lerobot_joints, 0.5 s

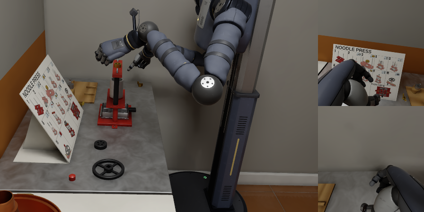R joints -17 4 -10 124 -41 -92 124, 389 -304 136, 60 -6 -80, -27 -96 -12, 28, tips 15 17 124, 16 76 125, 6 44 74, -10 40 66, -21 39 60. L joints 25 48 -33 131 29 -69 92, 507 142 323, 25 -62 -74, -93 -37 0, 18, tips 15 -24 124, 15 -70 125, 6 -43 74, -10 -40 66, -22 -39 59. Torso joints 786. Base. Camera 456 1421 738, -12 -90 -42, -99 9 9
{"right_j1.pos": -16.9, "right_j2.pos": 4.4, "right_j3.pos": -10.1, "right_j4.pos": 124.4, "right_j5.pos": -41.3, "right_j6.pos": -91.7, "right_j7.pos": 124.1, "right_grip.pos": 29, "right_thumb_x.pos": 14.8, "right_thumb_y.pos": 17.1, "right_thumb_z.pos": 124.4, "right_index_x.pos": 15.6, "right_index_y.pos": 76.1, "right_index_z.pos": 125.2, "right_middle_x.pos": 6.4, "right_middle_y.pos": 43.6, "right_middle_z.pos": 74.4, "right_ring_x.pos": -9.9, "right_ring_y.pos": 40.0, "right_ring_z.pos": 65.7, "right_little_x.pos": -21.4, "right_little_y.pos": 38.9, "right_little_z.pos": 59.6, "left_j1.pos": 25.1, "left_j2.pos": 48.3, "left_j3.pos": -32.9, "left_j4.pos": 131.3, "left_j5.pos": 29.2, "left_j6.pos": -68.7, "left_j7.pos": 92.1, "left_grip.pos": 18, "left_thumb_x.pos": 15.3, "left_thumb_y.pos": -23.8, "left_thumb_z.pos": 124.5, "left_index_x.pos": 15.4, "left_index_y.pos": -69.8, "left_index_z.pos": 125.5, "left_middle_x.pos": 6.4, "left_middle_y.pos": -43.2, "left_middle_z.pos": 74.2, "left_ring_x.pos": -9.6, "left_ring_y.pos": -40.3, "left_ring_z.pos": 66.1, "left_little_x.pos": -21.7, "left_little_y.pos": -39.4, "left_little_z.pos": 59.4, "t1.pos": 785.5, "forward.pos": 0.0, "left.pos": 0.0, "turn_left.pos": 0.0}

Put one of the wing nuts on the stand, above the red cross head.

{"right_j1.pos": -29.5, "right_j2.pos": 0.8, "right_j3.pos": -2.8, "right_j4.pos": 121.0, "right_j5.pos": -49.0, "right_j6.pos": -86.5, "right_j7.pos": 133.7, "right_grip.pos": 29, "right_thumb_x.pos": 14.9, "right_thumb_y.pos": 16.6, "right_thumb_z.pos": 124.3, "right_index_x.pos": 15.6, "right_index_y.pos": 76.3, "right_index_z.pos": 125.2, "right_middle_x.pos": 6.4, "right_middle_y.pos": 43.7, "right_middle_z.pos": 74.2, "right_ring_x.pos": -9.9, "right_ring_y.pos": 40.0, "right_ring_z.pos": 65.9, "right_little_x.pos": -21.0, "right_little_y.pos": 38.9, "right_little_z.pos": 59.4, "left_j1.pos": 25.1, "left_j2.pos": 48.2, "left_j3.pos": -32.9, "left_j4.pos": 131.2, "left_j5.pos": 29.2, "left_j6.pos": -68.6, "left_j7.pos": 92.1, "left_grip.pos": 19, "left_thumb_x.pos": 15.4, "left_thumb_y.pos": -23.5, "left_thumb_z.pos": 124.5, "left_index_x.pos": 15.5, "left_index_y.pos": -69.8, "left_index_z.pos": 125.5, "left_middle_x.pos": 6.4, "left_middle_y.pos": -43.5, "left_middle_z.pos": 73.7, "left_ring_x.pos": -9.7, "left_ring_y.pos": -39.7, "left_ring_z.pos": 65.7, "left_little_x.pos": -21.4, "left_little_y.pos": -39.3, "left_little_z.pos": 58.7, "t1.pos": 785.4, "forward.pos": 0.1, "left.pos": 0.0, "turn_left.pos": 0.0}
